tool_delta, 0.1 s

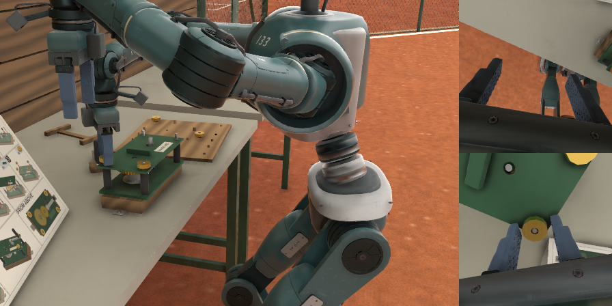R -269 441 1136, -1 100 1, 40 1 -91, 38. L -240 242 859, 0 100 0, 6 0 100, 80. Base. Camera 559, 1 35 94, 100 -2 0

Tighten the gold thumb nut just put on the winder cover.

R500500500500500454481 L500500500 B500500500
